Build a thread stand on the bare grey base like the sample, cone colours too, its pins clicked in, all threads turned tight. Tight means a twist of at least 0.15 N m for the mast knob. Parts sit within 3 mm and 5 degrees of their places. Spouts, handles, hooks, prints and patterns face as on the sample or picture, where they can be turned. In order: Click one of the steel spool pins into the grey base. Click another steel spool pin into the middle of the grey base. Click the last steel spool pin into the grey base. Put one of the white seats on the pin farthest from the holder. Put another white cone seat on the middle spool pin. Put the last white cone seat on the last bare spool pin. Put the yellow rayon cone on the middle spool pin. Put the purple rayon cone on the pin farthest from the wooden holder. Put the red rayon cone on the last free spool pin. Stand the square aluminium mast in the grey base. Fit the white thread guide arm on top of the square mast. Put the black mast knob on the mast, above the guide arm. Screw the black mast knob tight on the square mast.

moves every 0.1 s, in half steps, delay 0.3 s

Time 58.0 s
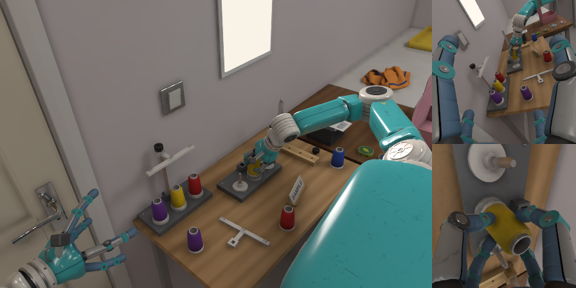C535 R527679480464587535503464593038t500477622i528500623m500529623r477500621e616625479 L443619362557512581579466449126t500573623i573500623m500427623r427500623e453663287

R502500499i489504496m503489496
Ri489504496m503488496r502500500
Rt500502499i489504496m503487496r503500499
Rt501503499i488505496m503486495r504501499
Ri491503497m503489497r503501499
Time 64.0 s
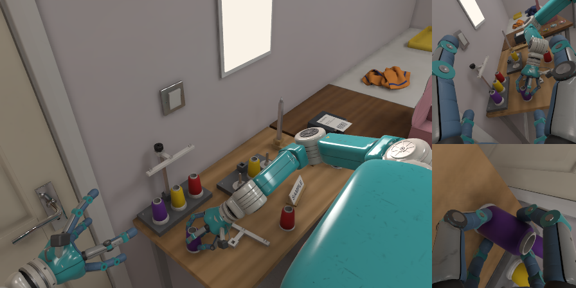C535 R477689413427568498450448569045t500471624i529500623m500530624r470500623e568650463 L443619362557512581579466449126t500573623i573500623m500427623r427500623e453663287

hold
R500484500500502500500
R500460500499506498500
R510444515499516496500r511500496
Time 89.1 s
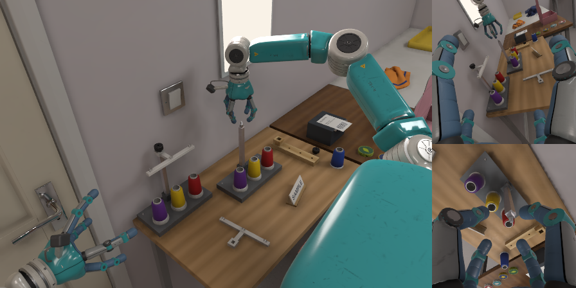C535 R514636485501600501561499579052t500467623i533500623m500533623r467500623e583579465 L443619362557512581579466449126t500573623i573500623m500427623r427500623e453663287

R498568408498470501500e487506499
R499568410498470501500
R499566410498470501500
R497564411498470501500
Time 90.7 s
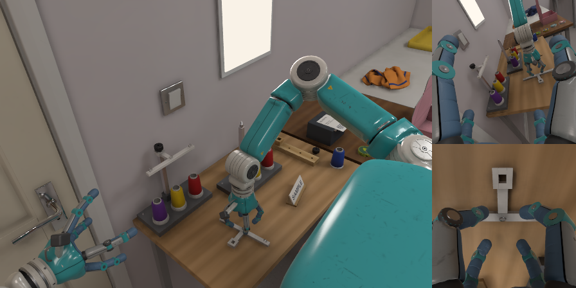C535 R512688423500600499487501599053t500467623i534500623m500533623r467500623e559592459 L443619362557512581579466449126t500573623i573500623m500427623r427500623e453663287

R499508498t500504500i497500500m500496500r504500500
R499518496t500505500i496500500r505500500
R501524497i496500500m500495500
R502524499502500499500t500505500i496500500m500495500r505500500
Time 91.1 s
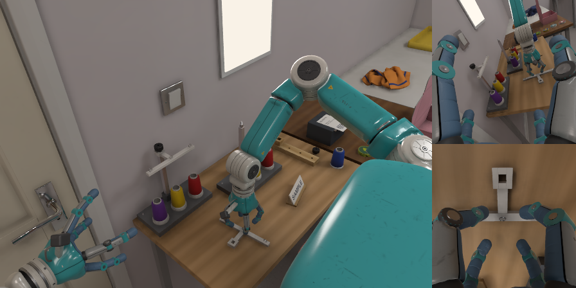C535 R512688423499600500487500599053t500467623i533500623m500533623r467500623e559592459 L443619362557512581579466449126t500573623i573500623m500427623r427500623e453663287

R502522499t500505500i496500500m500496500r505500500
R502518499500498500500t500505500i496500500m500496500e489508494
R502510499t500505500i496500500m500496500r505500500e494502496
Rt500505500i496500500m500496500r505500500e497504499
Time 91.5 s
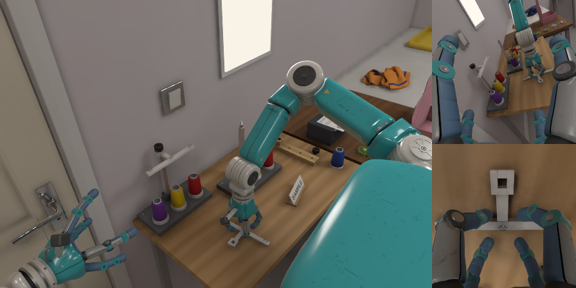C535 R512694423500600500487500599042t500473623i529500623m500528623r472500623e557596459 L443619362557512581579466449126t500573623i573500623m500427623r427500623e453663287

Rt500505500i496500500m500496500
Rt500505500i496500500m500495500r505500500
Rt500505500i496500500r505500500
Rt500505500i496500500m500495500r505500500
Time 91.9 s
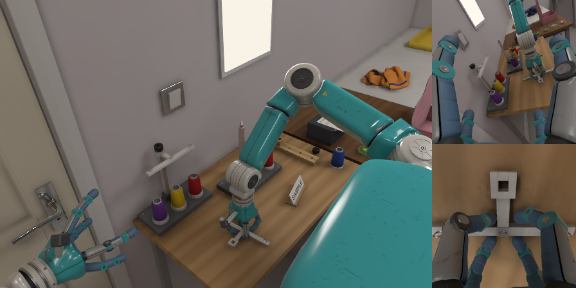C535 R512696423500600500487500599031t500479623i525500623m500524623r478500623e556597458 L443619362557512581579466449126t500573623i573500623m500427623r427500623e453663287

Rt500501500i496500500m500495500r505500500
R502494499500502500500t500499500i496500500m500495500r499500500
R500478500500508500500i498500500m500500499r499500499
R501460502500516500500t500515493i483500492m500483491r519500490
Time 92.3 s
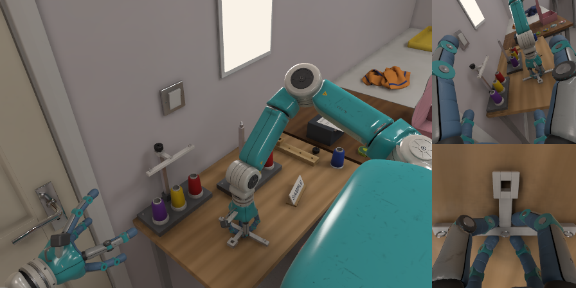C535 R512696423500600500487500599023t500483624i521500623m500519623r482500624e556597458 L443619362557512581579466449126t500573623i573500623m500427623r427500623e453663287

R502446510500526500500t500527483i468500478m500468477r535500475
R504440520500534500500t500534473i460500463m500460463r542500461
R506440532500538500500t500532474i461500464m500462465r540500463
R507444540500538500500i461500466m500463466
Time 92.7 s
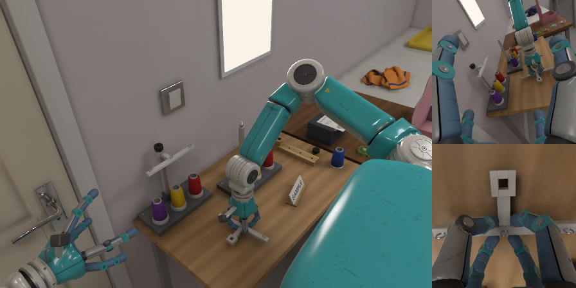C535 R512691424500600500495500600018t500484623i518500623m500515622r484500622e557594458 L443619362557512581579466449126t500573623i573500623m500427623r427500623e453663287

R507446545500538500500t500531476r539500464
R508446546500538500500e540470508
R507446545500538500500
R507446545500538500500
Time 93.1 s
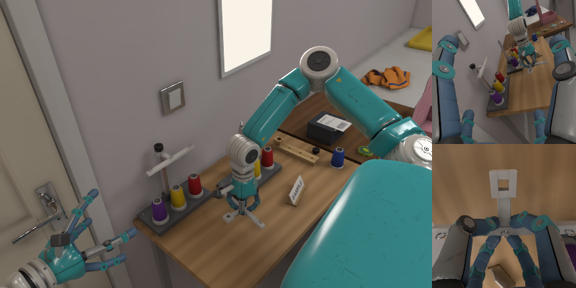C535 R513679431500600500523500597015t500485622i517500622m500514621r485500622e565587461 L443619362557512581579466449126t500573623i573500623m500427623r427500623e453663287

R507448545501538502500
R508448546502538499500
R508446546502538499500
R507446545500538500500
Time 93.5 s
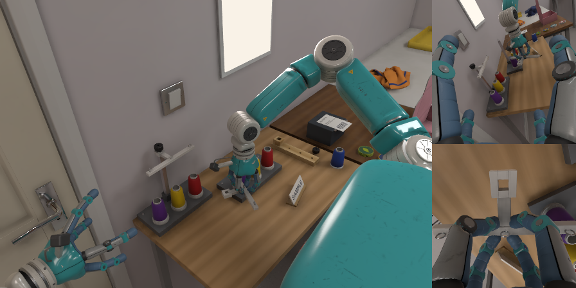C535 R514668441500600500549500587015t500485622i517500622m500514621r485500622e574582463 L443619362557512581579466449126t500573623i573500623m500427623r427500623e453663287

R507446545500536500500
R507446545500536500500e525480497
R507446545501538502500
R507446545503538501500
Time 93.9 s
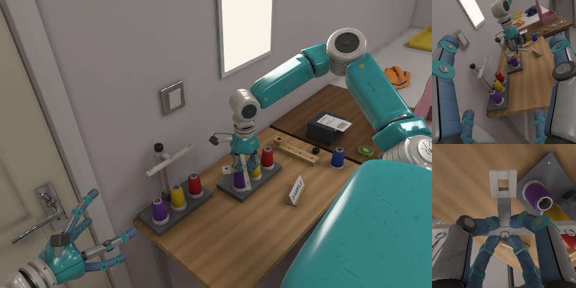C535 R515657451500600500572500570015t500485622i517500622m500514621r485500622e581578464 L443619362557512581579466449126t500573623i573500623m500427623r427500623e453663287

R509446546502538499500
R509448546500538500500i461499465r539499464
R507446545500536500500
R507448545500536500500
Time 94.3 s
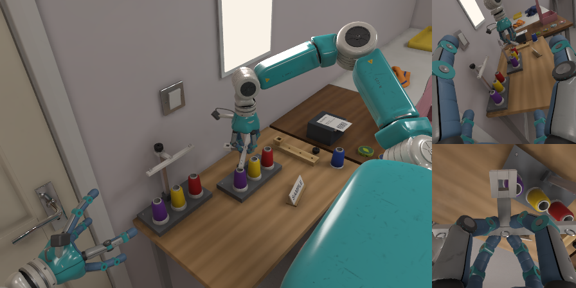C535 R517646461500600500588500547015t500485622i517500622m500514621r485500622e586574463 L443619362557512581579466449126t500573623i573500623m500427623r427500623e453663287

R506464538500536500500
R505482530501536502500
R505500517503530501500
R503512507502520499500e497498497
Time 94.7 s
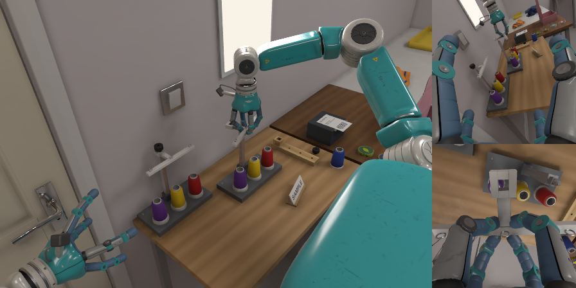C535 R518635471500600500598500521015t500485622i517500622m500514621r485500622e589572462 L443619362557512581579466449126t500573623i573500623m500427623r427500623e453663287

R502512499500510500500i461499465r539499465e495498498
Ri461499465r539499465
Ri461499465r539499465
Ri461499465r539499465
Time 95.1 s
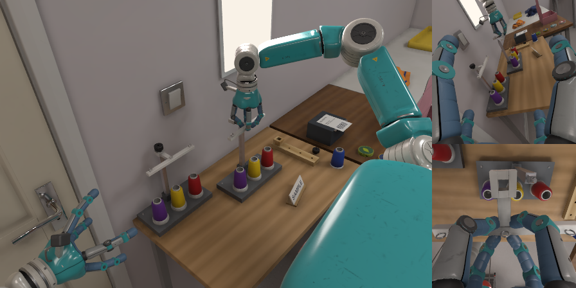C535 R519636474500600500600500502015t500485622i517500622m500514621r485500622e589572462 L443619362557512581579466449126t500573623i573500623m500427623r427500623e453663287

R502498499i461499465r539499465
R509498505499500498500i461499465m500463467r539499465
R516498513497502497500i461498465r539498465
R520498518t500531475i461498464r539498464
R521498520497502499500i461498464r539498464
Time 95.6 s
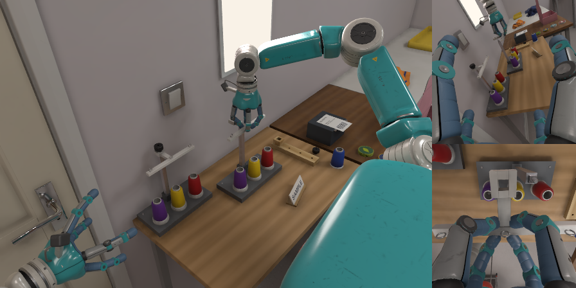C535 R519637474500600500600500502015t500485622i517500622m500514621r485500622e589572462 L443619362557512581579466449126t500573623i573500623m500427623r427500623e453663287

R520500518497502497500i461498464r539498464
R517500515497502497500i461498464r539498464
R513502510i461498464r539498464
R509504505499502498500i461498464r539498464
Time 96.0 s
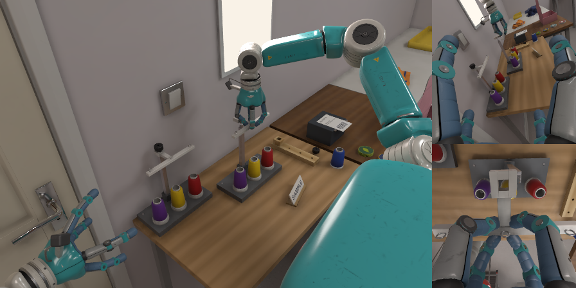C535 R523637478502600498600498500015t500485622i517500622m500514622r485500622e592573464 L443619362557512581579466449126t500573623i573500623m500427623r427500623e453663287

R505506502i461498464r539498464
R502508499i461498464r539498464
R502512499i461498464r539498464
R502512499i461498464r539498464
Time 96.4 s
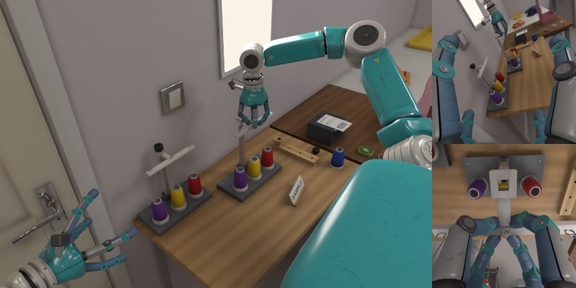C535 R525638480503600496600496499015t500485622i517500622m500514622r485500622e593574465 L443619362557512581579466449126t500573623i573500623m500427623r427500623e453663287

R502510499i461498464r539498464
R501508497i461498464r539498464
R502508499i461498464r539498464
R502508499i461498464r539498464
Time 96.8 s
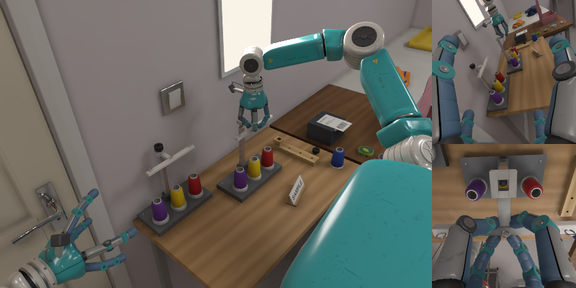C535 R525641480504600496600496499015t500485622i517500622m500514622r485500622e592575465 L443619362557512581579466449126t500573623i573500623m500427623r427500623e453663287

R502508499i461498464r539498464
R501506497i461498464r539498464
R501502497i461498464r539498464
Ri461498464m499463467r539498464
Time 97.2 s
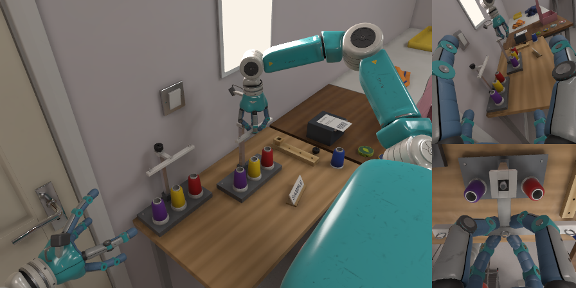C535 R525644480504600496600496499015t500485622i517500622m500514622r485500622e592576466 L443619362557512581579466449126t500573623i573500623m500427623r427500623e453663287

R502498499i461498464m499463467r539498464
Ri461498464m499463467r539498464
Rt500525483i468498475m499470477r533498475
R502496499t500509495i487499494m500488494r513499494
R502494499t500499500i501500500m500501500r499500500
Rt500498500i502500500m500502500r498500500
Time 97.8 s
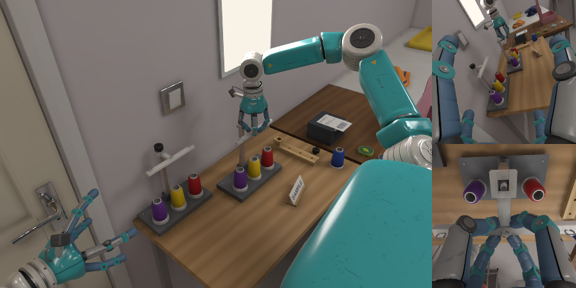C535 R525645480504600496600496499015t500485622i517500622m500514622r485500622e592576466 L443619362557512581579466449126t500573623i573500623m500427623r427500623e453663287

Rt500497500i503500500m500503500r497500500
R499492498t500497500i504500500m500504500r496500500
R500484500t500487500i514500500m500514500r486500500
R500464500t500482500i517500501m500518501r483500500
R505448502t500487500i511500501m500514501r487500500
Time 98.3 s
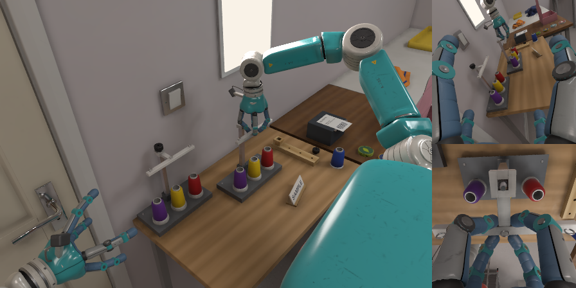C535 R525644480503600496600496499021t500482623i519500622m500517622r482500623e592576466 L443619362557512581579466449126t500573623i573500623m500427623r427500623e453663287

R529452508t500495500e528482493
R555468515501498502500m500502500
R578498519
R591522522e587528519
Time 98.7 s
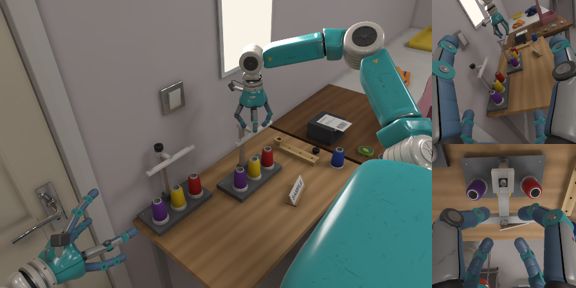C535 R525638481503600496600496499051t500467623i533500623m500531623r469500623e593574465 L443619362557512581579466449126t500573623i573500623m500427623r427500623e453663287

R595534527500498500500e591538518
R596534531
R593534534
R589534540
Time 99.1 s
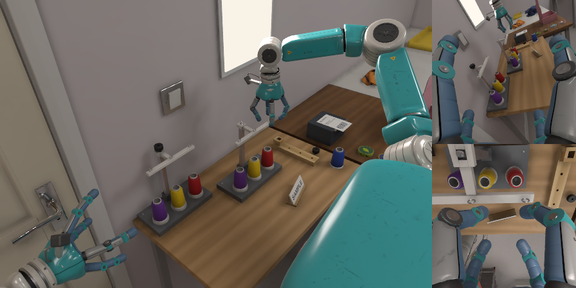C535 R540637485502600497600498500053t500467623i534500623m500533623r466500623e608575466 L443619362557512581579466449126t500573623i573500623m500427623r427500623e453663287

R586536548502498499500
R584536555503498501500
R580536561
R572536564
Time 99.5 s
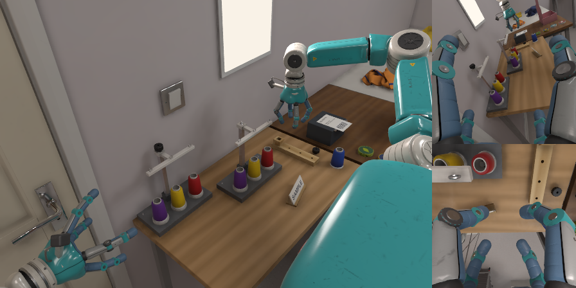C535 R559645493502600497600498500053t500467623i534500623m500533623r466500623e625583468 L443619362557512581579466449126t500573623i573500623m500427623r427500623e453663287

R565546562502498499500
R560556558
R551572549503498501500
R540584536
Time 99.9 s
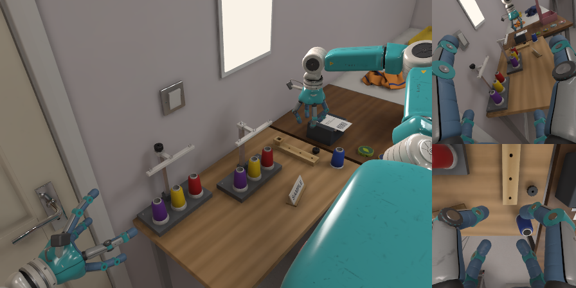C535 R576653505501600498600499501053t500467623i534500623m500533623r466500623e635590467 L443619362557512581579466449126t500573623i573500623m500427623r427500623e453663287

R526592522503498501500e491528514
R513592510
R506576504
R500552500
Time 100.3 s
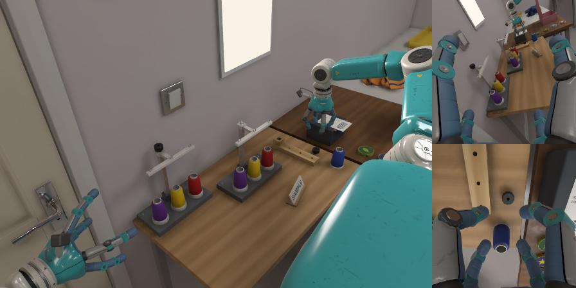C535 R587669516501600499600499502053t500467623i534500623m500533623r466500623e636594468 L443619362557512581579466449126t500573623i573500623m500427623r427500623e453663287

R501526497501498502500
hold
hold
hold
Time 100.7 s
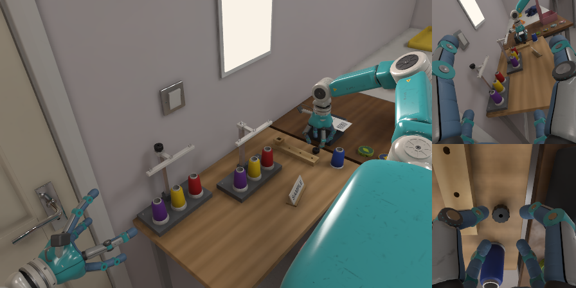C535 R589686518501600500600499503053t500467623i534500623m500533623r466500623e633599471 L443619362557512581579466449126t500573623i573500623m500427623r427500623e453663287

R497506497t500504500i496500500m500496500r503500500
R494516496500502500500t500505500i495500500r504500500
R494524496i495500500m500495500
R497526499t500505500i495500500m500496500r504500500
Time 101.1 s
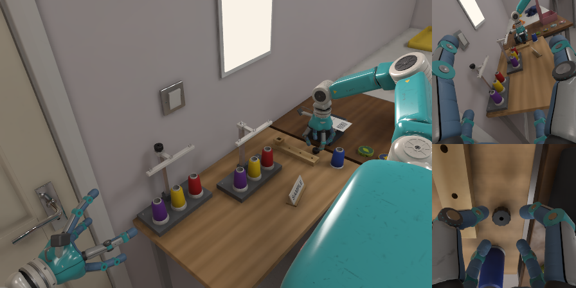C535 R589687518500600500600500504053t500467623i534500623m500533623r466500623e633599471 L443619362557512581579466449126t500573623i573500623m500427623r427500623e453663287

R500524500t500505500i495500500m500496500r504500500
R502518499i495500500m500496500r504500500
R502508499t500505500i495500500m500496500r504500500
Rt500505500i495500500m500496500r504500500
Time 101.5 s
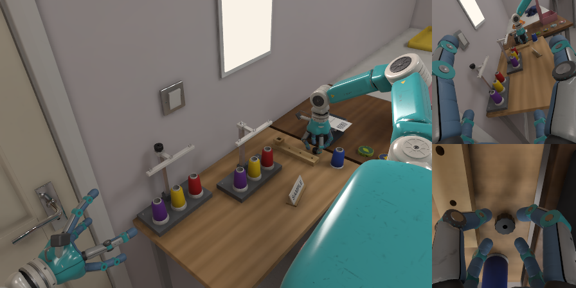C535 R587692517500600500600500503043t500472623i529500623m500529623r470500623e630601473 L443619362557512581579466449126t500573623i573500623m500427623r427500623e453663287

Ri495500500m500496500r504500500
Rt500505500i495500500m500496500r504500500
Rt500505500i495500500m500496500r504500500
Ri495500500m500495500r504500500
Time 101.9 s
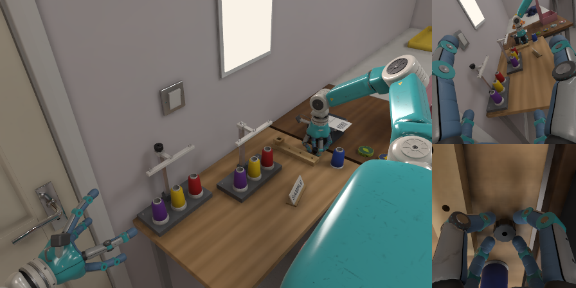C535 R588695517500600500600500503033t500478623i523500623m500524623r474500623e629602473 L443619362557512581579466449126t500573623i573500623m500427623r427500623e453663287

Rt500505500i495500500m500495500r504500500
R501494497500498500500t500499500i499500500m500501500r504500501
R499472498500492500500m500501499r504500500
R494448500500486500500t500503499i496500499m500496499r501500500
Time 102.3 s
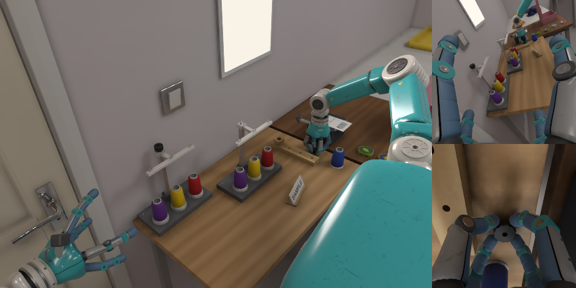C535 R587695517500600500600500503024t500483623i518500624m500520623r479500623e629602473 L443619362557512581579466449126t500573623i573500623m500427623r427500623e453663287

R467434502500476500500t500516492i478500488m500478489r519500489
R438432505499470498500t500525485i465500476m500466478r531500478
R418434509499466498500t500525484i465500474m500465476r533500476
R414438510500466500500r531500478
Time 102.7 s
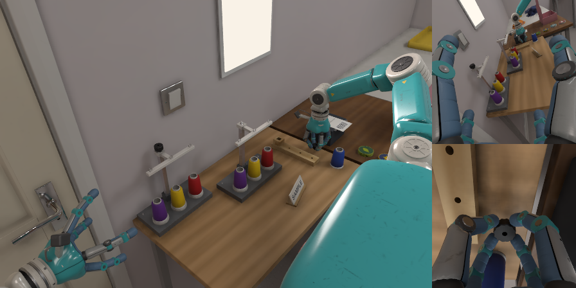C535 R586688517500600500599500510024t500483623i518500624m500520623r481500624e631600472 L443619362557512581579466449126t500573623i573500623m500427623r427500623e453663287

R413438508500466500500e433486511
R414438506500466500500e428480507
R411436498500464500500e432484503
R415436491500464500500e438488501
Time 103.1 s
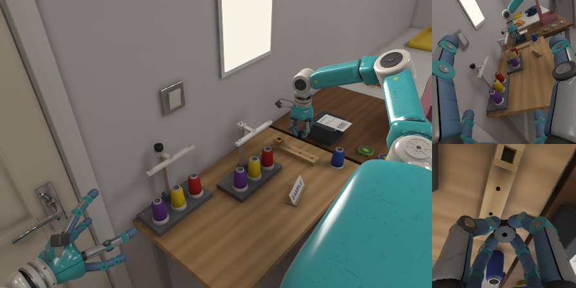C535 R569674519500600500594500535020t500485623i516500623m500518623r483500622e622598474 L443619362557512581579466449126t500573623i573500623m500427623r427500623e453663287

R418436483500464500500e441488497
R421434473500464500500e443482492
R424434461500464500500
R428434453500466500500
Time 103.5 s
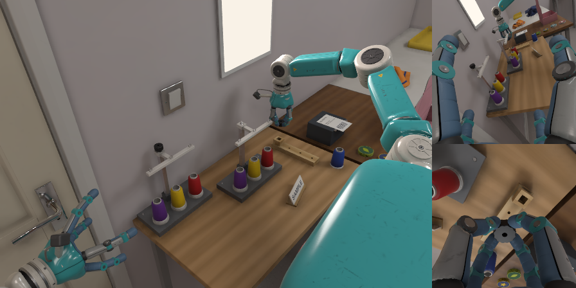C535 R550661519500600500581500559020t500485623i516500623m500518623r483500622e608594475 L443619362557512581579466449126t500573623i573500623m500427623r427500623e453663287

R434436447500466500500
R437438439500466500500
R440440435500466500500
R442440435500466500500
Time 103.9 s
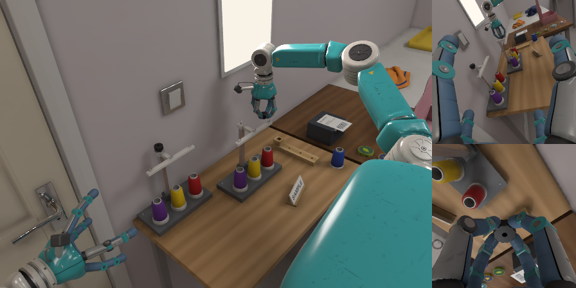C535 R534647510501600500563500578020t500485623i516500623m500518623r483500622e596590473 L443619362557512581579466449126t500573623i573500623m500427623r427500623e453663287

R445444436500466500500
R449458443500468500500m499466476r530500479e463478478
R468488461498474501500
R486514482498480501500
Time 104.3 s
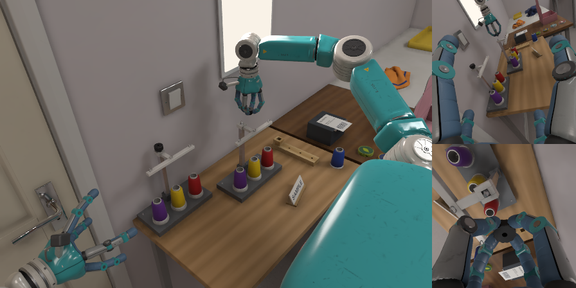C535 R521635497501600500540500591020t500485623i516500623m500518623r483500622e588585470 L443619362557512581579466449126t500573623i573500623m500427623r427500623e453663287

R498516494
R502504499500496500500
hold
hold
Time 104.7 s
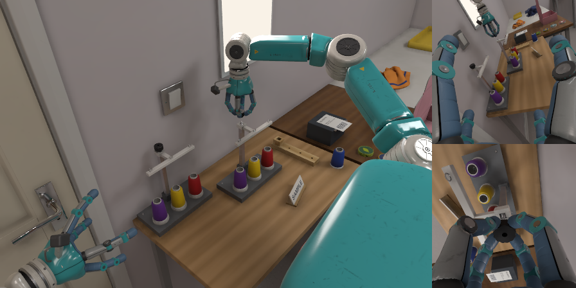C535 R514634490501600500523500597020t500485623i516500623m500518623r483500622e583583467 L443619362557512581579466449126t500573623i573500623m500427623r427500623e453663287

R502498499
hold
R501500497501500502500
R504504499501500504500
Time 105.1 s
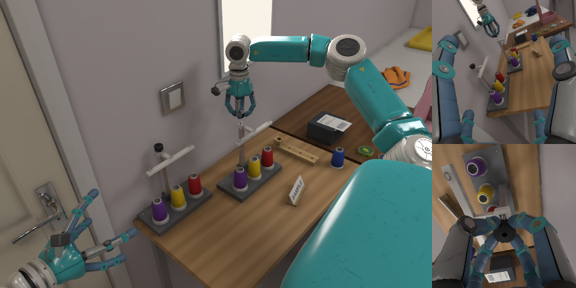C535 R514634490501600500523500597020t500485623i516500623m500518623r483500622e583583467 L443619362557512581579466449126t500573623i573500623m500427623r427500623e453663287

R506508500500500506500t500524484m499466476r530500480
R504510499
R502510499
R501510497m499466476
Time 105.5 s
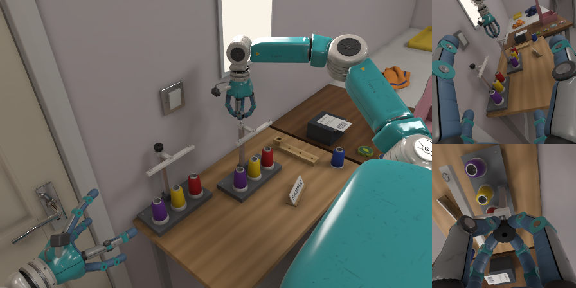C535 R515635490499600500523500597020t500485623i516500623m500518623r483500622e584583468 L443619362557512581579466449126t500573623i573500623m500427623r427500623e453663287

R502508499m499466475
R502508499m499466475r530500481
R502506499m499466475
Rm499466475
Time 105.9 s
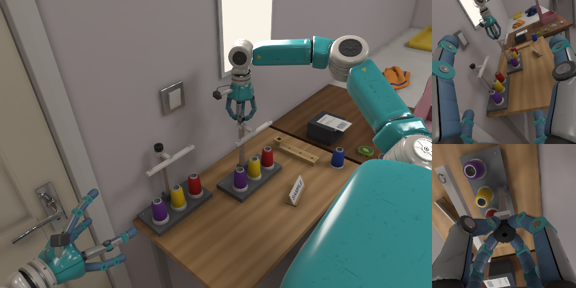C535 R515638490497600500523501597020t500485623i516500623m500518623r483500622e585584469 L443619362557512581579466449126t500573623i573500623m500427623r427500623e453663287

Rm499466475
Rm499466475
Rm499466475
R502498499500524500500m498466475
R502498499500568500500m498466475
R502498499498598501500m498466475
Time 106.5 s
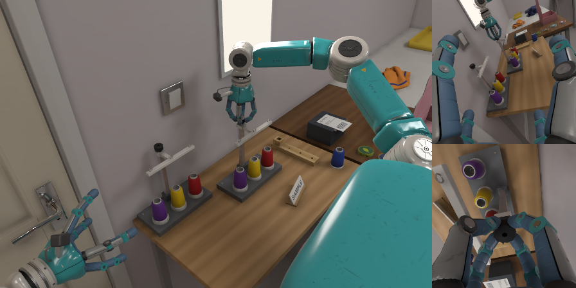C535 R515639490497600500523501597020t500485623i516500623m500518623r483500622e586585469 L443619362557512581579466449126t500573623i573500623m500427623r427500623e453663287

R501498497499608503500m498466475e496482491
R502498499499610503500m498466475
R502496499498610501500m498466475
R502498499496610501500m498466475
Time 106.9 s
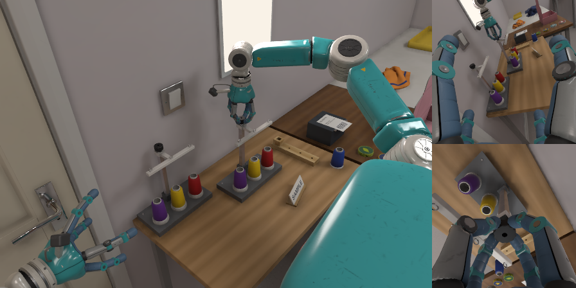C535 R515640490498600500568502573020t500485623i516500623m500518622r483500622e585584469 L443619362557512581579466449126t500573623i573500623m500427623r427500623e453663287

R502498499499610503500m498466475
R501496497499586503500m498466475e496486491
R501496497498542501500m498466475
R502496499500512500500m498466475
